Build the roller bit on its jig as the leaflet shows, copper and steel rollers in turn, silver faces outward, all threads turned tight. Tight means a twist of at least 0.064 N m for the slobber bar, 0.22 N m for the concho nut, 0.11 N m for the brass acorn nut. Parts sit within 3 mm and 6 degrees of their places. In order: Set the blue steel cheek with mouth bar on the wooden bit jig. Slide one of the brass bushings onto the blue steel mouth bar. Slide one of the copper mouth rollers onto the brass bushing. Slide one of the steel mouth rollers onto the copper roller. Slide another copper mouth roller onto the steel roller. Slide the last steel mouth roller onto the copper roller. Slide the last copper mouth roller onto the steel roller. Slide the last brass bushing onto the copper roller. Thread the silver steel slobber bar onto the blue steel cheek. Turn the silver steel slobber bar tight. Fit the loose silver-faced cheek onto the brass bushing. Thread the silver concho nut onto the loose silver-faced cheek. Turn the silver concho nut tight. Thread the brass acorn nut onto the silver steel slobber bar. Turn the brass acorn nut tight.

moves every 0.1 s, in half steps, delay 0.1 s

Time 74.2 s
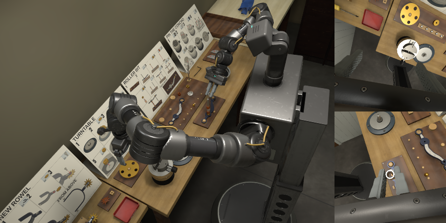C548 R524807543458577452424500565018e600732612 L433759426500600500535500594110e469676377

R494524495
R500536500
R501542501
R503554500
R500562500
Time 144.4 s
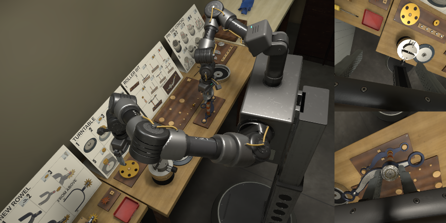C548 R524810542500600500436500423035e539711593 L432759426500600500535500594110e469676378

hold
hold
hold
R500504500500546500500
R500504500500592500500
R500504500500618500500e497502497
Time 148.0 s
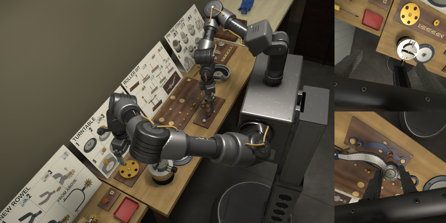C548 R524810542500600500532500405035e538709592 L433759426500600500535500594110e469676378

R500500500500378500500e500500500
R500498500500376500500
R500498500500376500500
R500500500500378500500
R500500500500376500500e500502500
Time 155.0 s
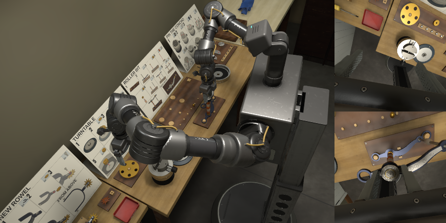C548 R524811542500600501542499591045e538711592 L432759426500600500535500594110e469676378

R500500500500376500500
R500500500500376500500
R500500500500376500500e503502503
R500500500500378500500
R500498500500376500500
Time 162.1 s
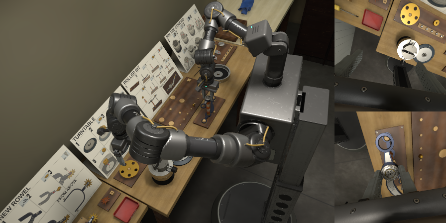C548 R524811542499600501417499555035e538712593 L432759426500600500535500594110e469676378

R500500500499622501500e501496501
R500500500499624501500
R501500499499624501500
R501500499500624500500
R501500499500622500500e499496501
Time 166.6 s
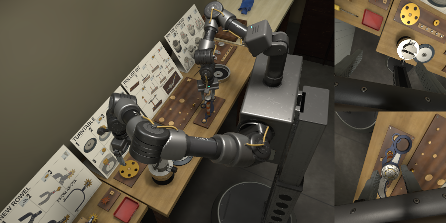C548 R524811542500600500402500480045e539712593 L433759426500600500535500594110e469676378

R501500501500558500460e500498500
R500500500500610500461
R500500500500622500500e497492497
R500500500499624501500
R500500500499624501500
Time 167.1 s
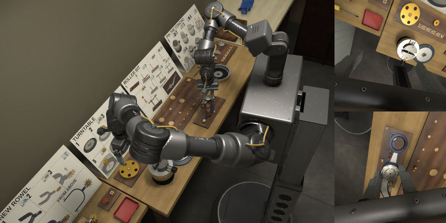C548 R524811542500600500401500516035e539712593 L432759426500600500535500594110e469676378

R500500500500624500500e499496499
R500500500500624500500
R500500500501622501500
R500500500500622500500e499496499
R500500500500624500500
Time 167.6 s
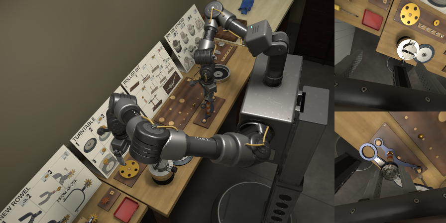C548 R524811542500600500464500593035e539711593 L432759426500600500535500594110e469676378

R501500499500624500500
R501500499500624500500
R500500500500624500500e499496499
R500500500500624500500
R501498499500622500500
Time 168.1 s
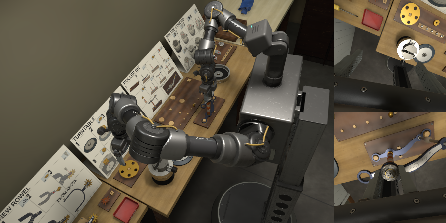C548 R524811542500600500563500577035e538711593 L432759426500600500535500594110e469676378

R501498499500622500500e499494499
R500498500500624500500
R500498500500624500500
R500498500500624500500e501496501
R501498499500624500500
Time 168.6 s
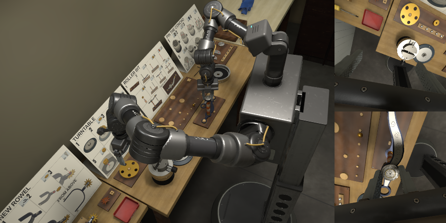C548 R524811543500600500599500485035e538710592 L432759426500600500535500594110e469676378

R501498499500624500500
R501498499500622500500e500494500
R500498500500616500500
R500498500500578500500
R500498500501534501500
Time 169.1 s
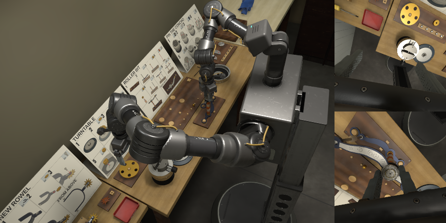C548 R524811542500600500537500407035e538709592 L432759426500600500535500594110e469676378

hold
hold
hold
R500498500500454500510
R500498500500406500500
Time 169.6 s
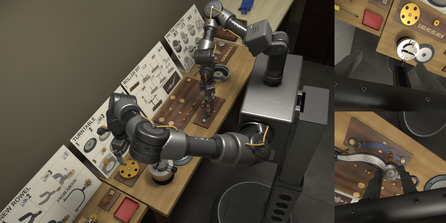C548 R524811542500600500525500403035e538710592 L432759426500600500535500594110e469676378

R500498500501380501500e499496499
R500500500501376501500
R500500500500376500500
R501500499501376499500
R500500500501376499500e497500500
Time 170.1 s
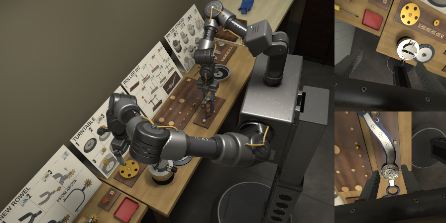C548 R524811542500600500595500468045e538710592 L432759426500600500535500594110e469676378

R500500500500376500500
R500500500500378500500e500498500
R500500500500378500500
R500500500500378500500
R500500500500376500500e501500501
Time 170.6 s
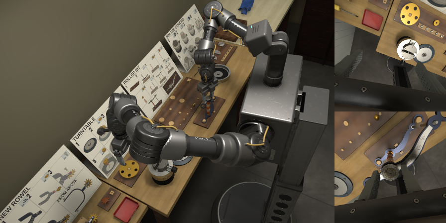C548 R523811542500600500575500566045e538710592 L433759426500600500535500594110e469676378

R501500501500378500500
R500500500500376500500
R501498499500376500500e501504501
R501500499500378500500
R500500500500378500500e500498500
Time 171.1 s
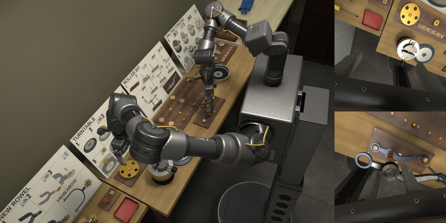C548 R524811542500600500470500595045e538711593 L432759426500600500535500594110e469676378

R500500500500392500460
R500498500500468500460
R500500500500556500460
R500500500500612500461e499496499
R500500500500624500500
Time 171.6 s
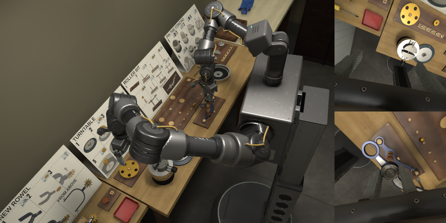C548 R523811542500600500455500589035e538711593 L432759426500600500535500594110e469676378

R501500499500622500500
R501500499501624501500e497498500
R501500499501622501500
R500500500500624500500e499494499
R500500500500624500500
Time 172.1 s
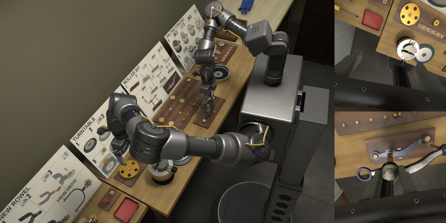C548 R524811542500600501554500584035e538711592 L433759426500600500535500594110e469676378

R500500500500624500500
R501500499500624500500e499496499
R501500499500624500500
R501500499499624501500
R500500500499616501500e501500499
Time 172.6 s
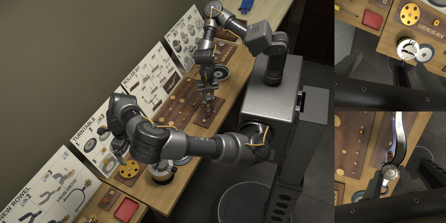C548 R524811542500600501600500495035e538710592 L432759426500600500535500594110e469676378

R500500500500578500500
hold
R500500500500510500500
hold
hold
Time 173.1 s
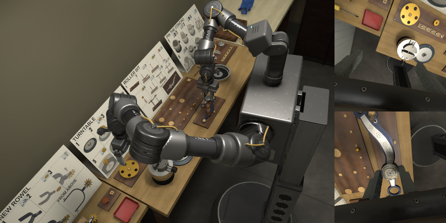C548 R524811542500600500588500453035e538710592 L432759426500600500535500594110e469676378

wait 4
R500502500
hold
hold
R500502500500544500500
R500502500500588500500
R501502501500616500500e500498500
R501500501500610500500
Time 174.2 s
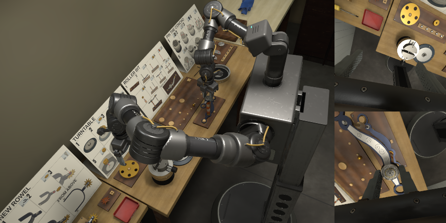C548 R523811542500600500565500424036e538710592 L432759426500600500535500594110e469676378

R500500500500574500500
hold
R500500500500508500500
R500500500
hold
R500500500500502500513
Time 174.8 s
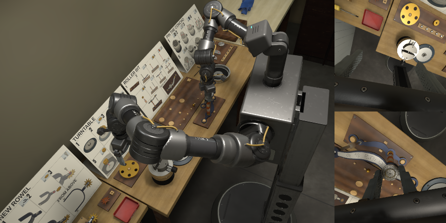C548 R524811542500600501529500404035e538710592 L432759426500600500535500594110e469676378

hold
hold
hold
hold
hold
R500490500500460500500
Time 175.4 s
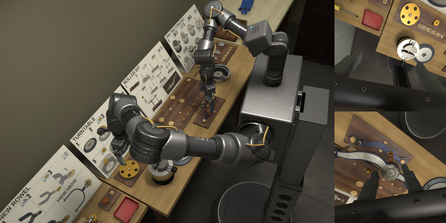C548 R524811542500600500528500404048e538710592 L432759426500600500535500594110e469676378

R500480500500420500500
R499476501499394501500e512478505
R499478504500392500482
R497480509500394500500
R495482514500398500500
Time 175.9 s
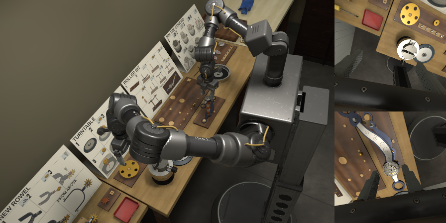C548 R523806543500600500588500453041e540706593 L433759426500600500535500594110e469676378

R487486532500396500500e529490519
R478492550500394500500e538494524
R473498562500390500500e538498521
R473508562500392500500e533506520
R472518553501390501500e519512512
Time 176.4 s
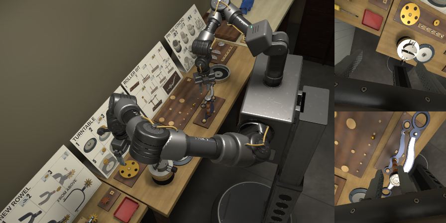C548 R519804553500600500595500531030e547705597 L433759426500600500535500594110e469676378

R472530542501390501500e506520508
R474544531501390501500e500542508
R475556521500390500500e490554502
R476564514500390500500e483552495
R475568509500388500500
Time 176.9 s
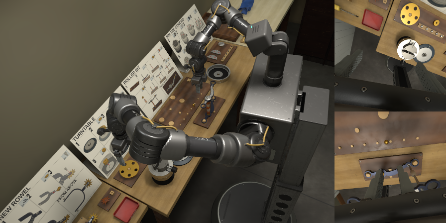C548 R512814562500600500532500595030e549712600 L433759426500600500535500594110e469676378

R476570508500390503500e481554494
R476570508500390503500e481554491 Le496498499
R476572508501390501500e481552488 Le498502496
R476572508500392500500e484554488
R478562507500400500500
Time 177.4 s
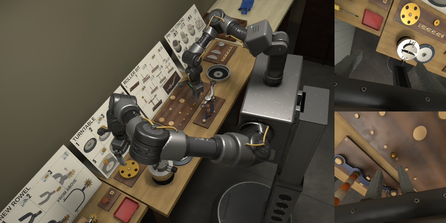C548 R506833564500600500436500576030e542727596 L433759426500600500535500594110e469676377

R482558505499410501500e485540486
R489536503500444503500e491524492
Re503516500
R500500500500496500500
R501498501500500500500
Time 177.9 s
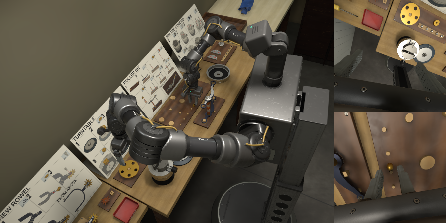C548 R503841565500600500410500543030e540733594 L432759426500600500535500594110e469676378

hold
R500508500
R501524499
R501536499
R501536499
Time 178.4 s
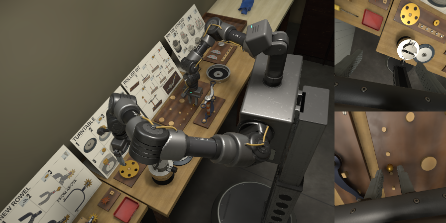C548 R503844565500600500410500543030e540734594 L432759426500600500535500594110e469676377

R500526500
hold
hold
hold
R500500500500500500470
hold
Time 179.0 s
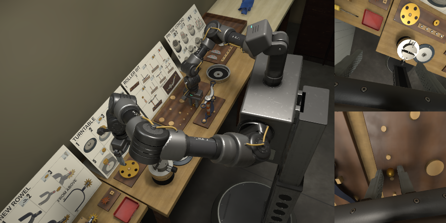C548 R503849565500600500410500543030e540738593 L432759426500600500535500594110e469676377

hold
hold
hold
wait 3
R500476500
R504450501500498500500
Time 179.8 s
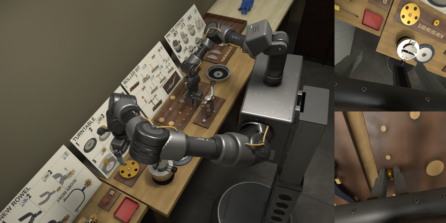C548 R503849565500600500410500543015e540738593 L432759426500600500535500594110e469676377

R514420505500486500500
R531406507500474500500
R540396510500464500500
R544396511501462499500e546422529
R549398512500460497500e548422525
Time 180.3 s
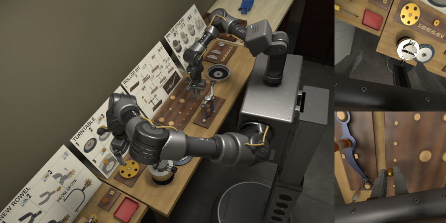C548 R509827566499600500404499526015e546725599 L432759426500600500535500594110e469676378

R554406515500460497500e559430525
R564426519499460499500e570448527
R579452521500460497500
R577470520501466499500
R566492517500474500500
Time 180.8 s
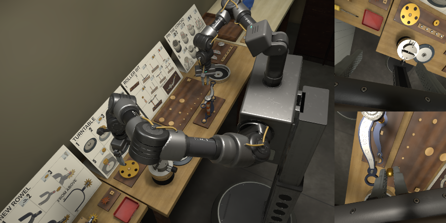C548 R526808571499600500400499490015e566710607 L433759426500600500535500594110e469676378

R540500510500484500500
hold
hold
hold
R500500500
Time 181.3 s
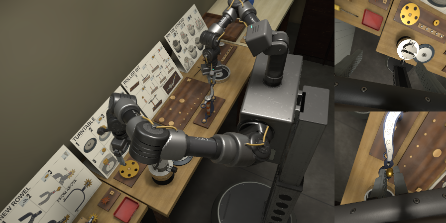C548 R531809572499600500401499483015e571711609 L432759426500600500535500594110e469676378

R501500499500494500500
R504500496500480500500
R503500491500470500500
R502500489500464500500
R501502487500466500500
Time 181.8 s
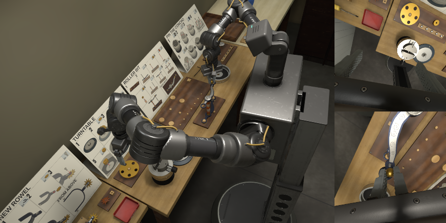C548 R531809571500600500405500470015e570711609 L433759426500600500535500594110e469676377

R502504489500470500500
R503506491500478500500
R501508496
R501508499
R500506500
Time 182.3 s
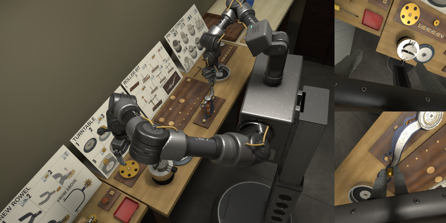C548 R532810569500600500412500452015e569712608 L433759426500600500535500594110e469676377

hold
hold
hold
R500502500500546500500e500498500
R500502500500592500500
R500502500500620500500e501502501
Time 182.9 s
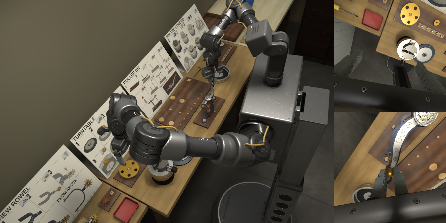C548 R532810569500600500405500469015e568712608 L433759426500600500535500594110e469676377

R500502500499624501500e499498499
R500502500499626501500
R499502499500626500500
R499502499499624499500
R499502499500622500500e501504501
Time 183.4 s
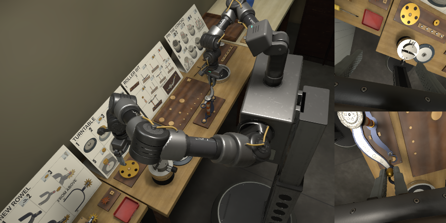C548 R532810569500600500425500566015e568712608 L433759426500600500535500594110e469676378

R500502500499624501500
R500502500500624500500e500500500
R497502500500622500500
R499502501500622500500
R499502501500624500500e501500501
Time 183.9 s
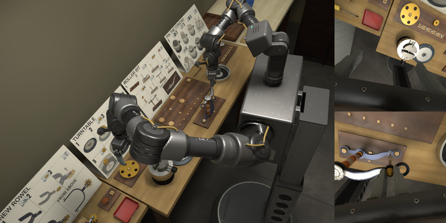C548 R532810569500600500519500598015e568712608 L433759426500600500535500594110e469676378

R499502501500622500500
R499502501500624500500
R499502501500622500500e503504503
R500502503499622501500
R501502501500622500500e501498501
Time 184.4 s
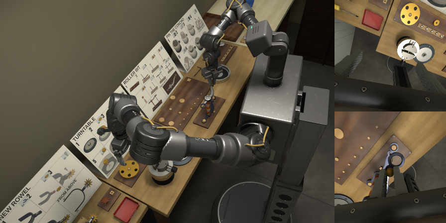C548 R532810569500600500594500533015e568713608 L433759426500600500535500594110e469676377

R501502501500622500500
R500502503500622500500
R500502503500622500500e500498500
R500502503499622499500
R500502503499624499500
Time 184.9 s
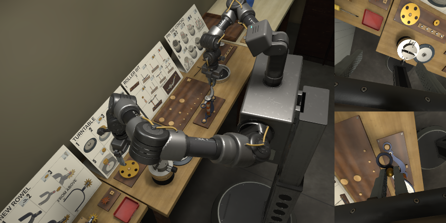C548 R532810569499600500577500436015e569713608 L433759426500600500535500594110e469676377

R501502501499622499500
R501502501500622500500e501500501
R501502501500616500500
R501502501500576500500
R501502501499534499500
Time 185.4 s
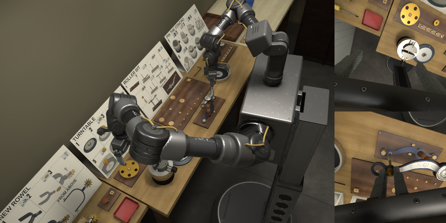C548 R532810569499600500487500401015e569713608 L432759426500600500535500594110e469676378

hold
hold
R501502501500452500510
R501502501500406500509e500500500
R501502501500378500500
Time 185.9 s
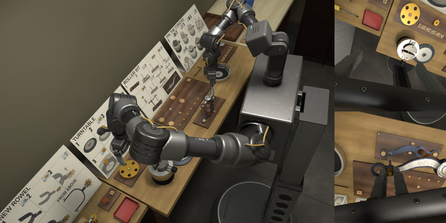C548 R532810569500600500498500400020e569714609 L432759426500600500535500594110e469676378

R500500500500376500500e494492497
R501500499501376501500
R500500497501376501500
R501500499500376500500
R500498500500376500500e499494499
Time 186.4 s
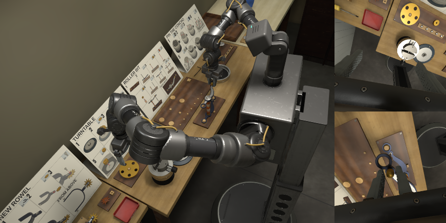C548 R532811569500600500590500457024e569714608 L432759426500600500535500594110e469676378

R500500503500376500500
R500500500501376501500
R500500500500378500500
R501500499500376500500e500500500
R500500500500376500500
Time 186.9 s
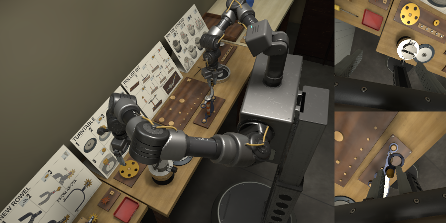C548 R532811569500600500588500548024e569713608 L432759426500600500535500594110e469676377

R500500500501378501500e500496500
R500500500500376500500
R501500499500376500500e500496500
R499500499500378500500
R500500500500378500500
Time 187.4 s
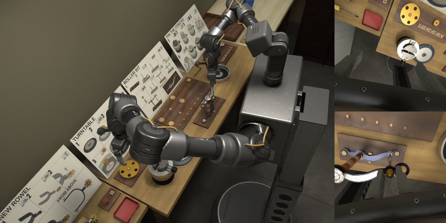C548 R532811569500600500502500600024e568713608 L432759426500600500535500594110e469676378

R500500500500378500500e501498501
R501500499500378500500
R501500499500376500500e496494499
R500500500500376500500
R500500500499376501500
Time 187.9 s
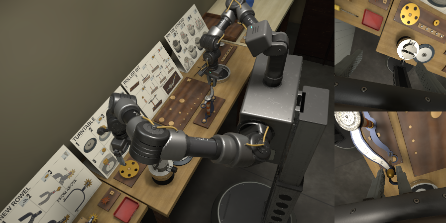C548 R532811569500600500415500553024e568713608 L433759426500600500535500594110e469676378

R500500500500392500476e500498500
R500500500500468500500
R500500500500556500500
R500500500500610500500
R500500500500624500500e500498500
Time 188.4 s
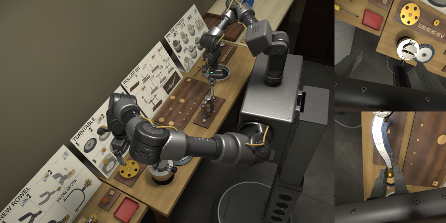C548 R532811569500600500404500527015e568712608 L433759426500600500535500594110e469676378

R500500500500626500500
R500500500500624500500
R500500500500624500500e501500501
R500500500500622500500
R500500500500624500500
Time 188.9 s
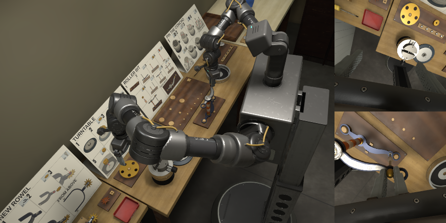C548 R532811569500600500475500597015e568713608 L432759426500600500535500594110e469676377

R500500500500624500500e503502503
R500500500499624501500
R500500500499622501500e504498501
R500500500500622500500
R500500500499624499500
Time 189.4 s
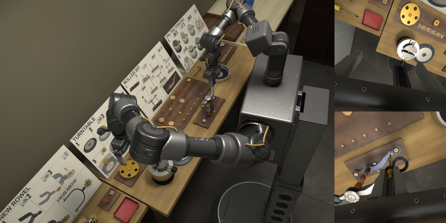C548 R532811569499600500578500562015e568713608 L433759426500600500535500594110e469676378

R500500500499624499500e500500500
R500500500500626500500
R500500500500624500500
R500500500500622500500e501500501
R500500500500624500500
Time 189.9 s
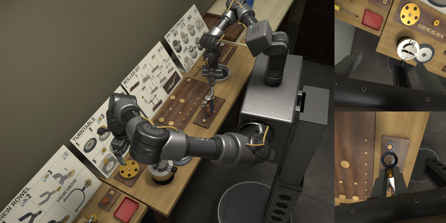C548 R532811569500600500596500473015e569714608 L433759426500600500535500594110e469676378

R500500500500624500500
R500500500500622500500e501500501
R500498500500622500500
R500498500500622500500
R500498500499616501500e501500499
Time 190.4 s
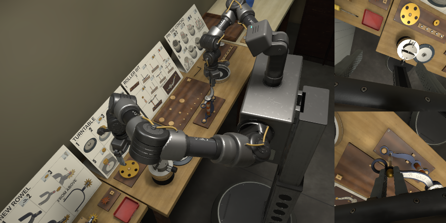C548 R532811569500600500525500403015e568714608 L433759426500600500535500594110e469676377

R500498500499576501500
R500498500500534500500
hold
hold
hold
